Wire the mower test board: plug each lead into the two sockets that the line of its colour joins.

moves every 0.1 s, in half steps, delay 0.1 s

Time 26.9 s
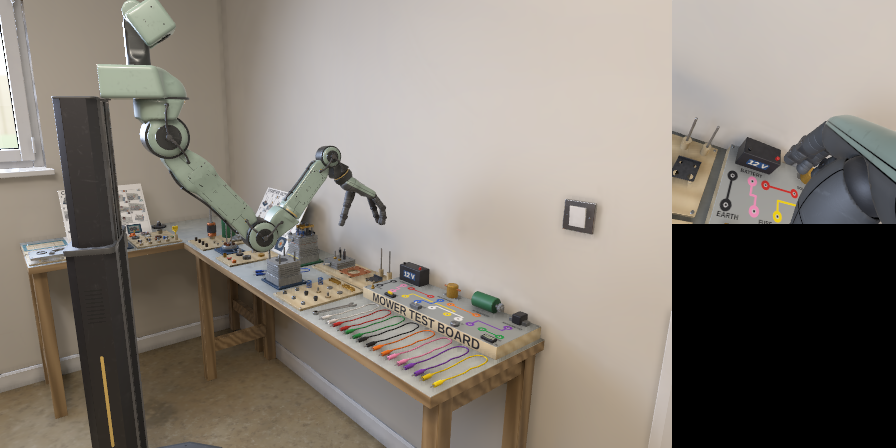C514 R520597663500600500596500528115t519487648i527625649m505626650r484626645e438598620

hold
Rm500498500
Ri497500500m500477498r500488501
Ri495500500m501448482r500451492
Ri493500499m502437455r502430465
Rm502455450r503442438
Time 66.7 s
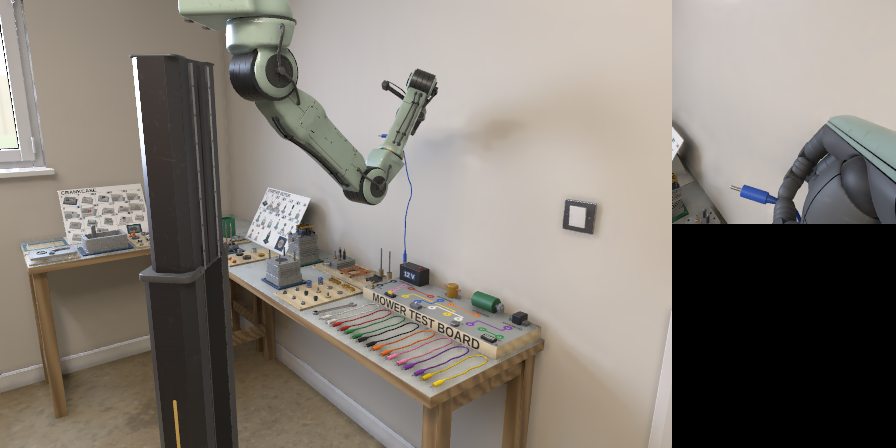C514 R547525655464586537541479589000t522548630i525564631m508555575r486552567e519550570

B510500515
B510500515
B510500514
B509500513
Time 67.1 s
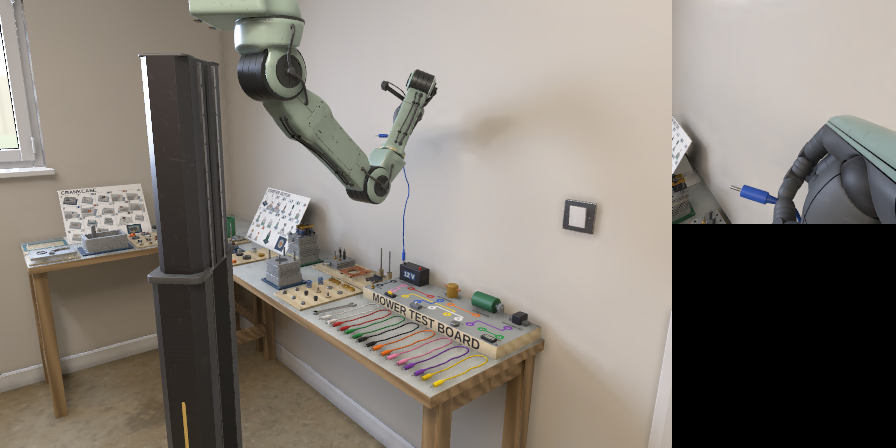C514 R546525659462586535537479591000t522548630i525564631m508555575r486552567e521550573

B508500512
B507500511
B507500510
B505500508
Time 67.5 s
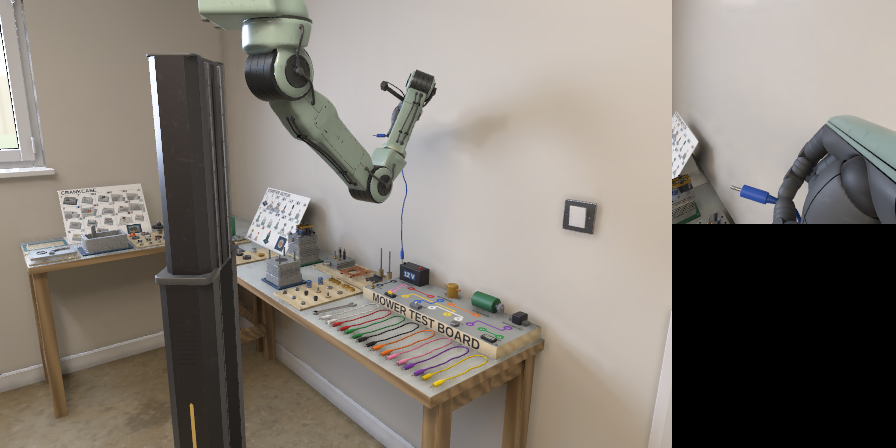C514 R544525663461586534534479592000t522548630i525564631m508555575r486552567e523550575

B504500505
hold
B501500501
B502500503
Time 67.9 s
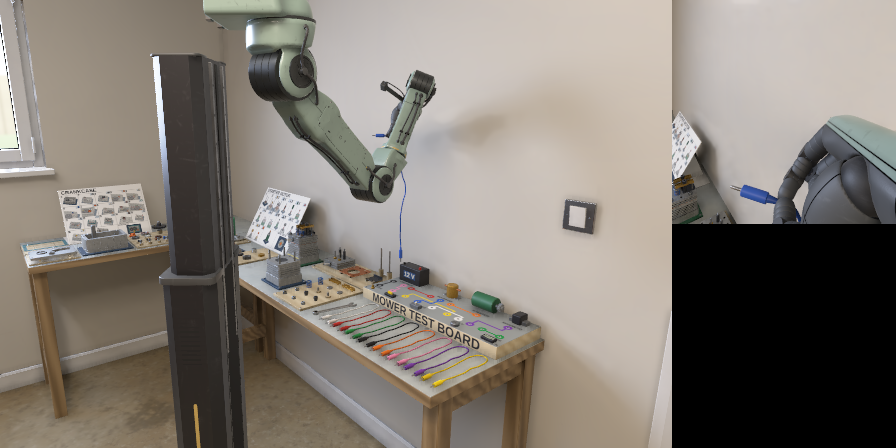C514 R544525664460586533533479592000t522548630i525564631m508555575r486552567e523550576

B505500507
B508500511
B510500515
B512501519
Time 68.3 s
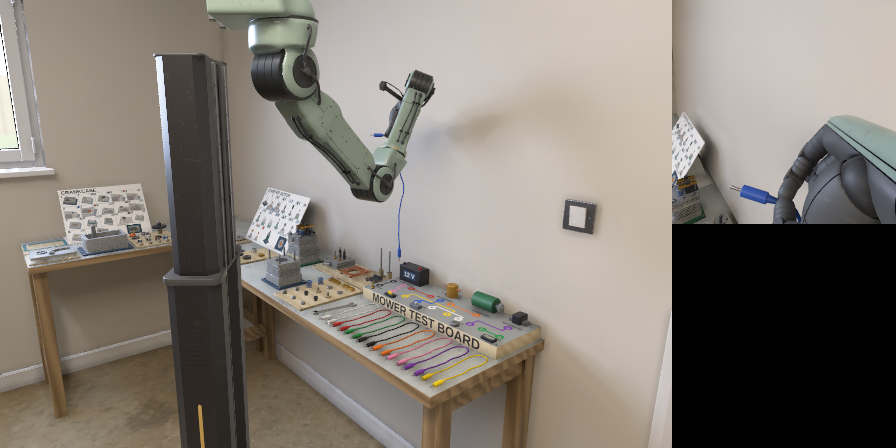C514 R542524666459586532530479593000t522548630i525564631m508555575r486552567e525550578

B514501522
B515501522
R498500501 B516501522
B516501522
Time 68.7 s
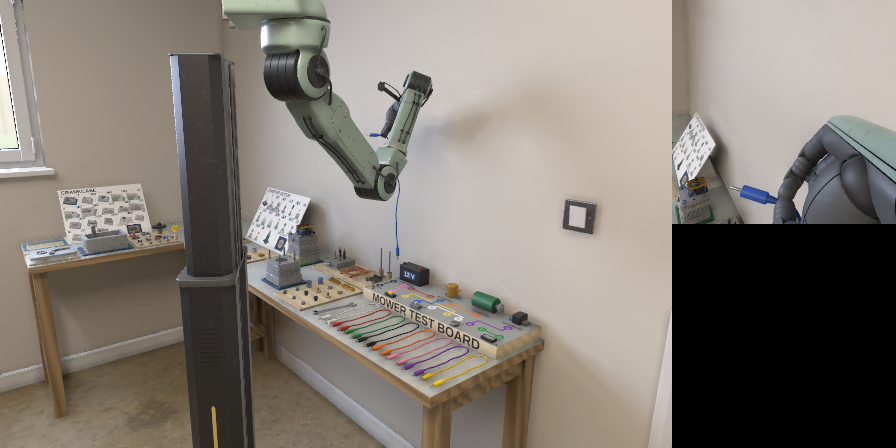C514 R538525673457586529523479595000t522548630i525564631m508555575r486552567e527550583

B515501521
B514501519
R499498498 B512501517
B510500514
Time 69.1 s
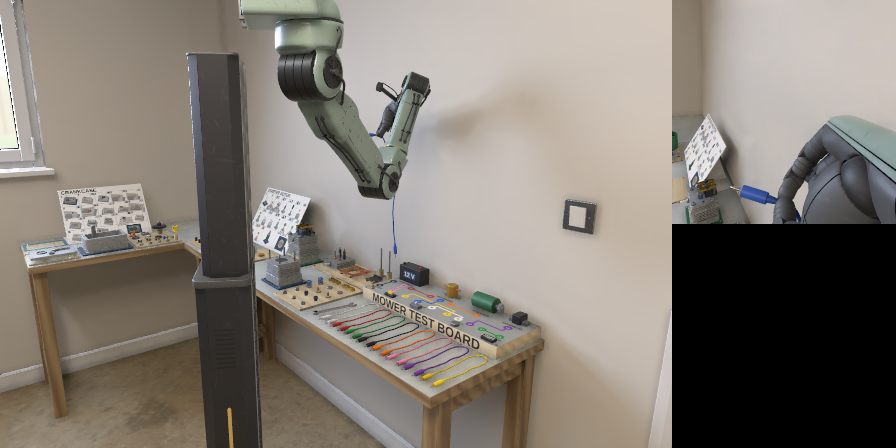C514 R535525678455586526517479596000t522548630i525564631m508555575r486552567e529550588

B507500510
B505500507
hold
hold
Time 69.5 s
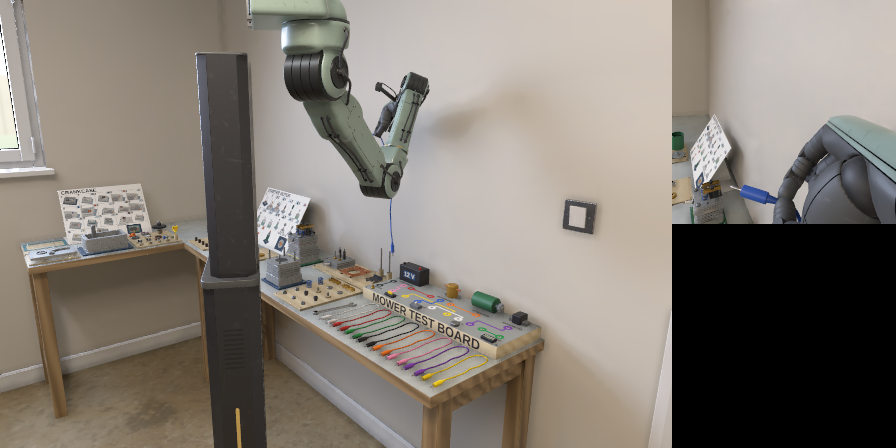C514 R534525680455586525515479597000t522548630i525564631m508555575r486552567e530550590

hold
hold
hold
hold
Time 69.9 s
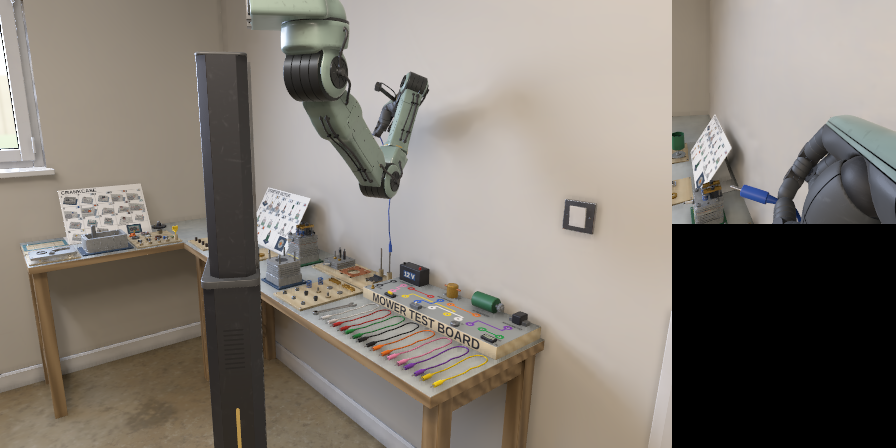C514 R534524680455586526515479597000t522548630i525564631m508555575r486552567e530550590

hold
hold
hold
hold
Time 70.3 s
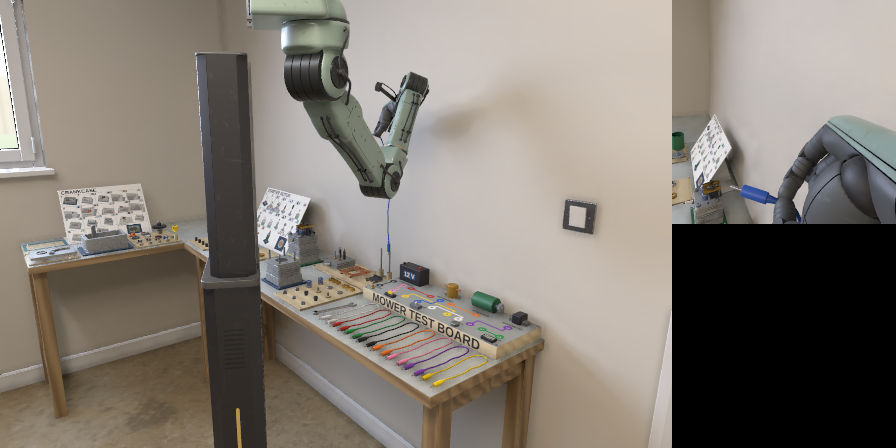C514 R534524680455586526515479597000t522548630i525564631m508555575r486552567e530550590

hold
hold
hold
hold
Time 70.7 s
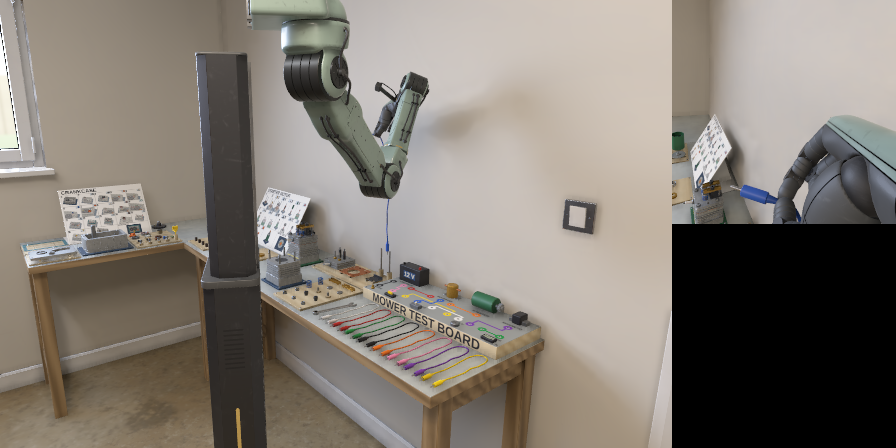C514 R534524680455586525515479597000t522548630i525564631m508555575r486552567e530550590

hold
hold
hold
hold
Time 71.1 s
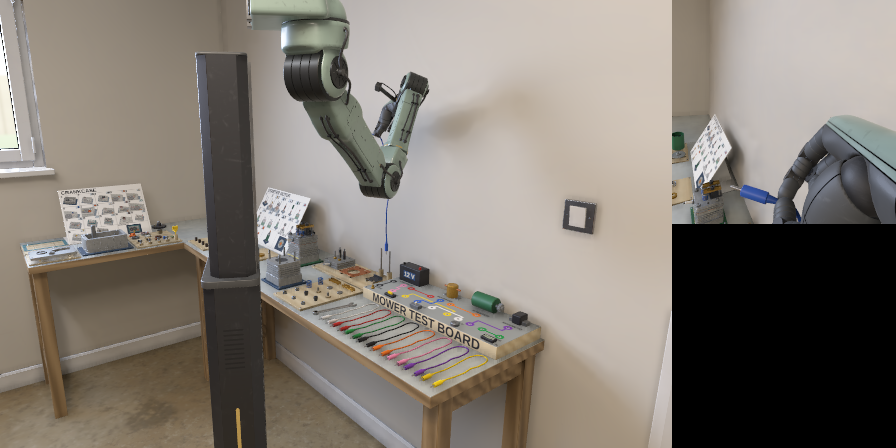C514 R534524680455586526515479597000t522548630i525564631m508555575r486552567e530550590

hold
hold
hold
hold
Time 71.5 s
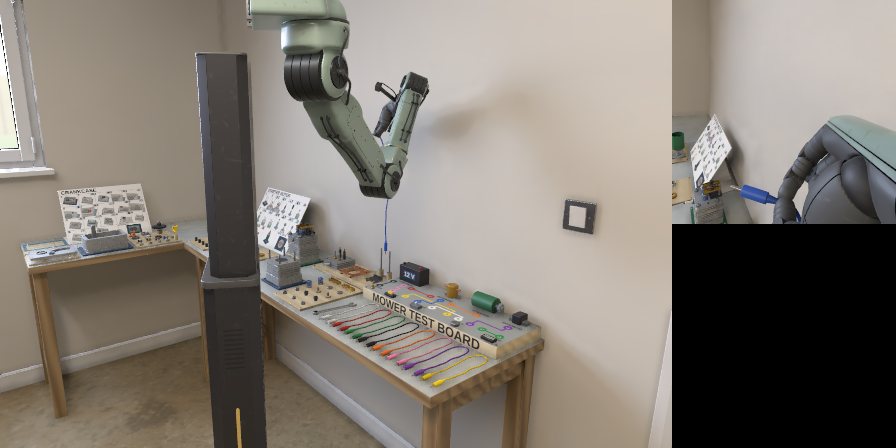C514 R534524680455586526515479597000t522548630i525564631m508555575r486552567e530550590

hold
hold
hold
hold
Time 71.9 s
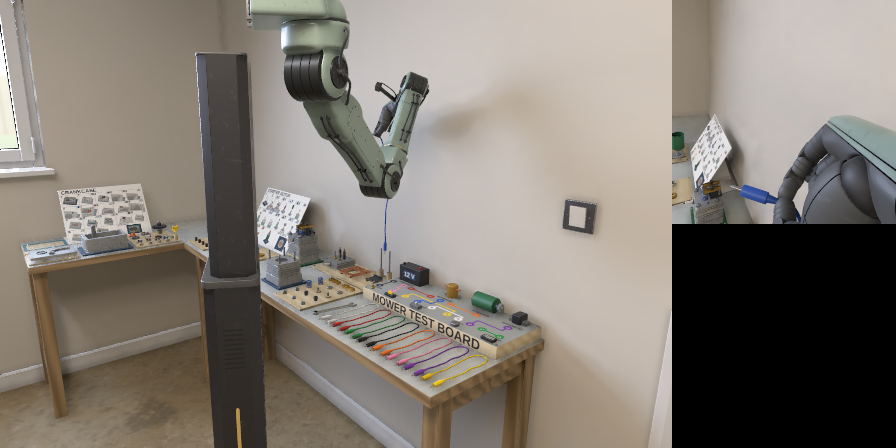C514 R534524680455586526515479597000t522548630i525564631m508555575r486552567e530550590

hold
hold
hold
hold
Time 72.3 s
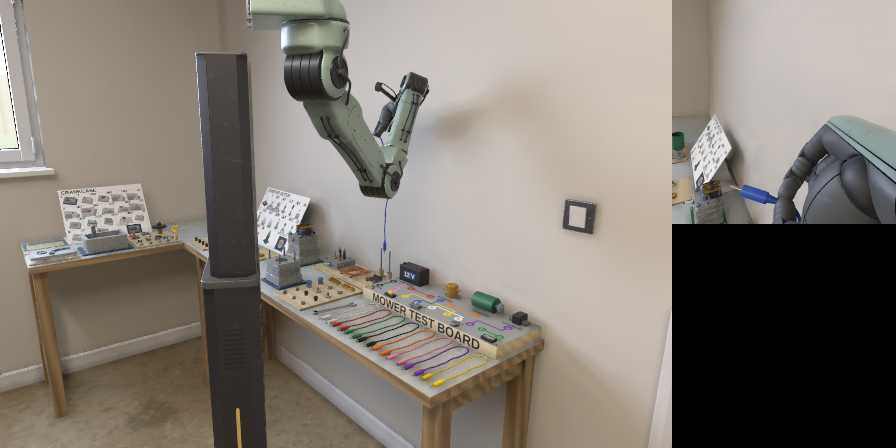C514 R534524680455586526515479597000t522548630i525564631m508555575r486552567e530550590

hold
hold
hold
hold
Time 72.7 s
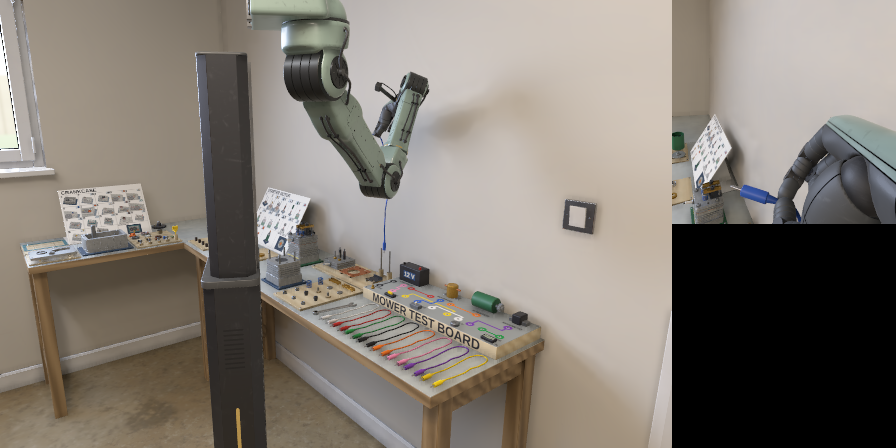C514 R534524680455586526515479597000t522548630i525564631m508555575r486552567e530550590

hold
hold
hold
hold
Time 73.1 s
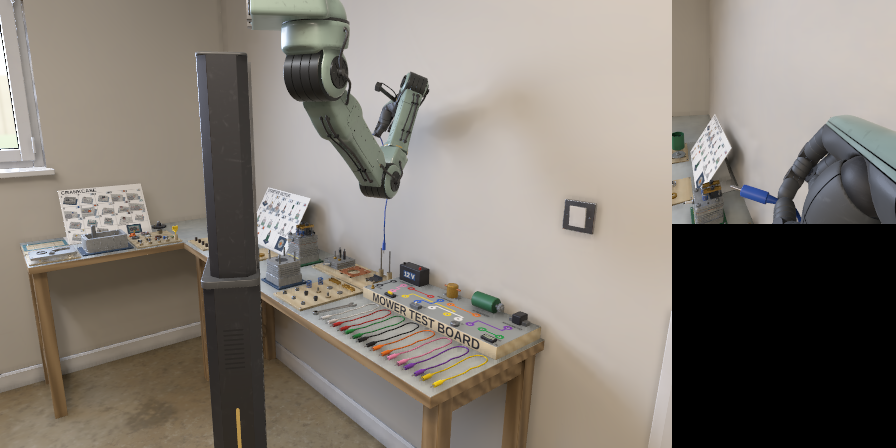C514 R534524680455586526515479597000t522548630i525564631m508555575r486552567e530550590

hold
R495522496498500492500
R489548493495502484500
R487572487495504477500
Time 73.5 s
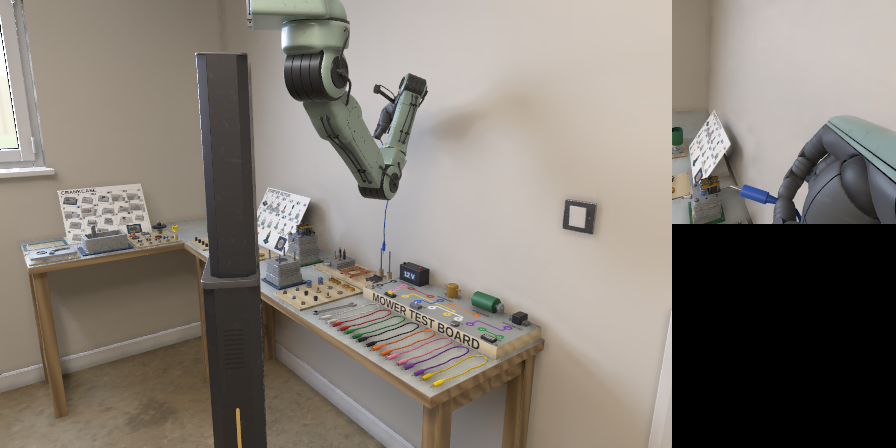C514 R533530679460588524515480597000t522548630i525564631m508555575r486552567e527553588

R489586478494504471500
R496592467493504469500
R506590459491504470500t502515491i503486491
R518586452490504469500t503517489i504484489
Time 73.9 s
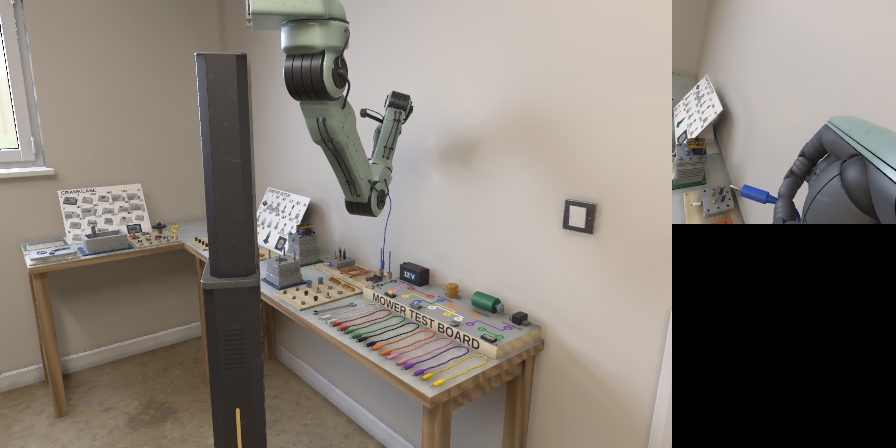C514 R533550672482596521514482597000t522548630i525564631m508555575r486552567e517565579

R524582448492504467500t503519488i504482488
R531578446492504467500t504522486i505480486
R537574445490504469500t504524484i505478484
R544570445491506470500t505526482i506476482
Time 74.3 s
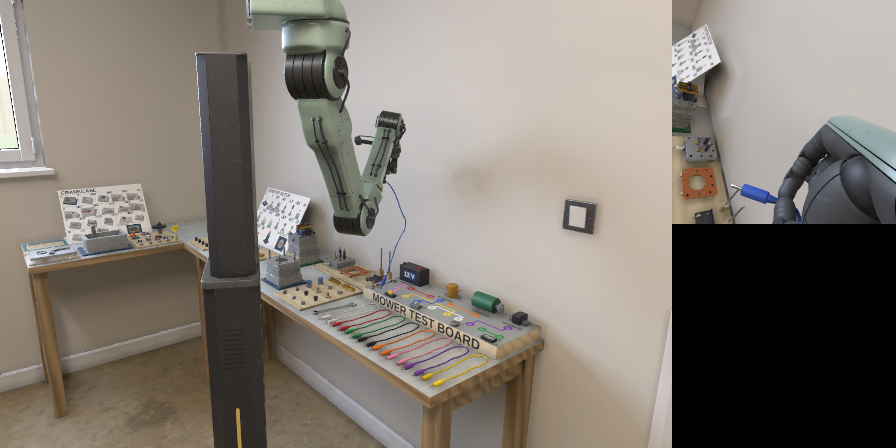C514 R541568660506599515512485598000t522549630i525564631m508555575r486552567e510574566

R550570448491506470500
R553570452490504469500t504523485i505479485
R554570453492504467500t504522486i505480486
R556570457492504467500t504524484i505478484
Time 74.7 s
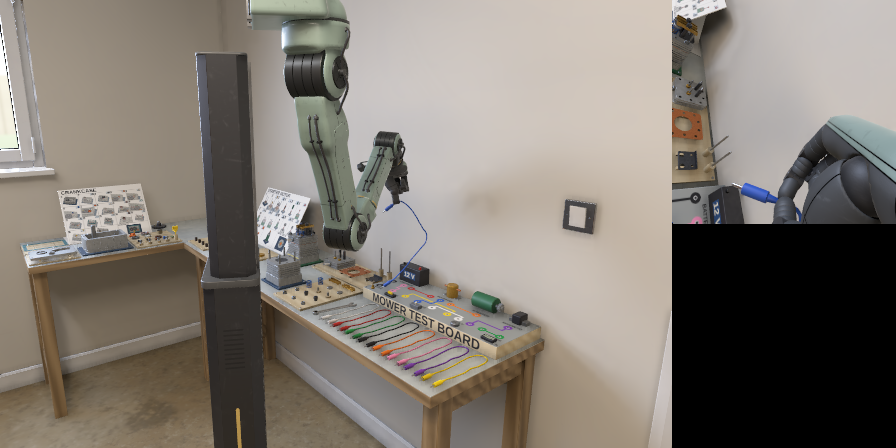C514 R554583649529595508513488598000t522549630i525564631m508555575r486552567e503580552

R558572460492504467500t505526481i506476481
R559572466492506467500
R559576471492506467500
R560580475492506467500
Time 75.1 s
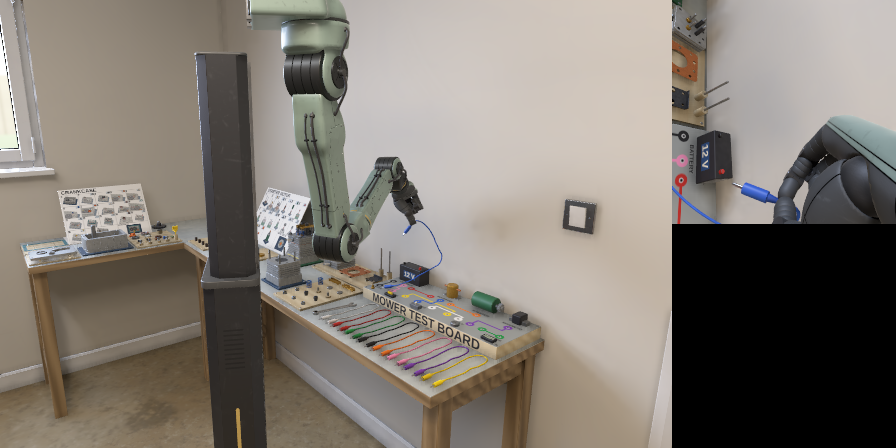C514 R568599640552586500514491599000t522549630i525564631m508555575r486552567e498583541

R559582481492504467500
R555584487492504467500
R553588491492506467500
R546588498493504469500
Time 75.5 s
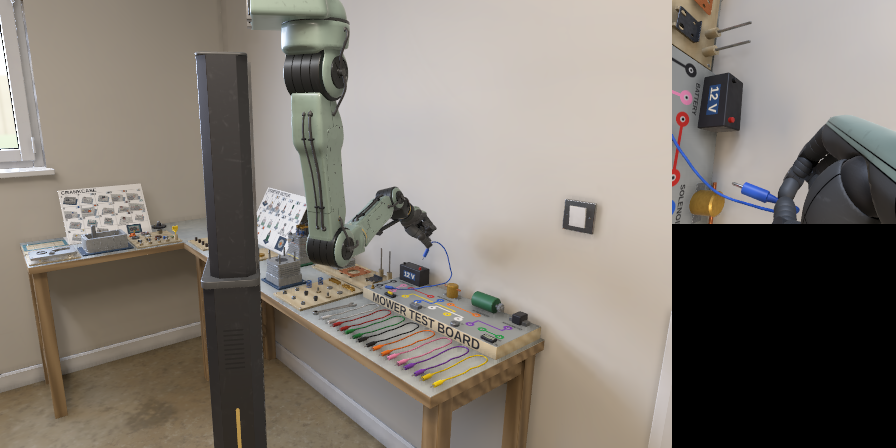C514 R582617636571570492517495598000t522549630i525564631m508555575r486552567e496584537

R538588500492502472500
R528580504493502476500
R519570505495500480500
R512566504494498483500
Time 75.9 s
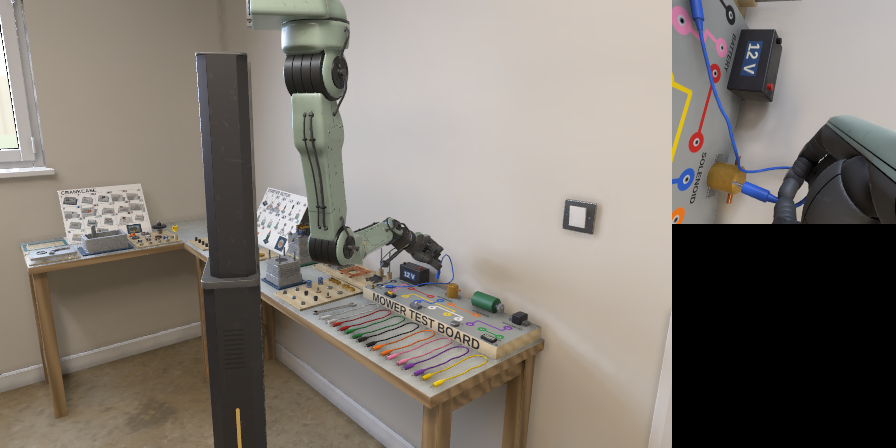C514 R589634636582555487517498599000t522549630i525564631m508555575r486552567e497583540

R508558505493496485500
R506546506495496489500
R501528502
R500508500t504523485i505479485
